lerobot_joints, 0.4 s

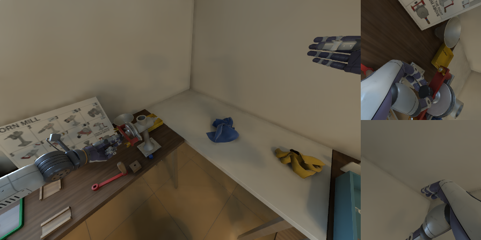R joints 33 59 27 123 -109 72 -76, 483 -369 571, 64 77 -2, 77 -64 -4, 96, tips 15 -12 123, 21 106 124, 4 106 125, -13 107 122, -28 104 102. L joints -10 79 -10 126 47 -26 171, 517 279 189, 68 -73 0, -36 -33 87, 23, tips 21 -28 124, 23 -67 125, 5 -64 125, -10 -43 56, -22 -42 51. Torso joints 749. Head -2 40. Camera 135 -3 620, 76 -2 -64, -3 -100 0
{"right_j1.pos": 33.1, "right_j2.pos": 59.4, "right_j3.pos": 27.3, "right_j4.pos": 123.3, "right_j5.pos": -108.9, "right_j6.pos": 72.2, "right_j7.pos": -76.4, "right_grip.pos": 100, "right_thumb_x.pos": 14.9, "right_thumb_y.pos": -12.0, "right_thumb_z.pos": 123.1, "right_index_x.pos": 21.1, "right_index_y.pos": 105.6, "right_index_z.pos": 124.2, "right_middle_x.pos": 3.9, "right_middle_y.pos": 106.3, "right_middle_z.pos": 125.3, "right_ring_x.pos": -12.5, "right_ring_y.pos": 106.7, "right_ring_z.pos": 121.6, "right_little_x.pos": -28.1, "right_little_y.pos": 104.4, "right_little_z.pos": 102.2, "left_j1.pos": -9.6, "left_j2.pos": 78.6, "left_j3.pos": -9.6, "left_j4.pos": 126.4, "left_j5.pos": 47.0, "left_j6.pos": -25.5, "left_j7.pos": 171.0, "left_grip.pos": 24, "left_thumb_x.pos": 21.3, "left_thumb_y.pos": -27.5, "left_thumb_z.pos": 124.2, "left_index_x.pos": 23.4, "left_index_y.pos": -66.5, "left_index_z.pos": 125.1, "left_middle_x.pos": 4.7, "left_middle_y.pos": -63.8, "left_middle_z.pos": 125.0, "left_ring_x.pos": -10.2, "left_ring_y.pos": -42.8, "left_ring_z.pos": 56.0, "left_little_x.pos": -22.1, "left_little_y.pos": -42.1, "left_little_z.pos": 50.7, "t1.pos": 748.9, "pan.pos": -1.6, "tilt.pos": 40.1}

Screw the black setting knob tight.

{"right_j1.pos": 33.1, "right_j2.pos": 59.4, "right_j3.pos": 27.3, "right_j4.pos": 123.3, "right_j5.pos": -108.9, "right_j6.pos": 72.2, "right_j7.pos": -76.3, "right_grip.pos": 100, "right_thumb_x.pos": 14.9, "right_thumb_y.pos": -12.0, "right_thumb_z.pos": 123.1, "right_index_x.pos": 21.1, "right_index_y.pos": 105.6, "right_index_z.pos": 124.3, "right_middle_x.pos": 3.9, "right_middle_y.pos": 106.3, "right_middle_z.pos": 125.3, "right_ring_x.pos": -12.6, "right_ring_y.pos": 106.7, "right_ring_z.pos": 121.6, "right_little_x.pos": -28.1, "right_little_y.pos": 104.3, "right_little_z.pos": 102.2, "left_j1.pos": -16.7, "left_j2.pos": 62.5, "left_j3.pos": -1.5, "left_j4.pos": 128.3, "left_j5.pos": 21.9, "left_j6.pos": -29.0, "left_j7.pos": 160.8, "left_grip.pos": 6, "left_thumb_x.pos": 7.4, "left_thumb_y.pos": -48.8, "left_thumb_z.pos": 116.5, "left_index_x.pos": 22.1, "left_index_y.pos": -55.9, "left_index_z.pos": 121.8, "left_middle_x.pos": 5.9, "left_middle_y.pos": -52.7, "left_middle_z.pos": 120.1, "left_ring_x.pos": -10.6, "left_ring_y.pos": -42.3, "left_ring_z.pos": 55.7, "left_little_x.pos": -21.6, "left_little_y.pos": -41.9, "left_little_z.pos": 51.0, "t1.pos": 748.7, "pan.pos": -1.6, "tilt.pos": 40.1}
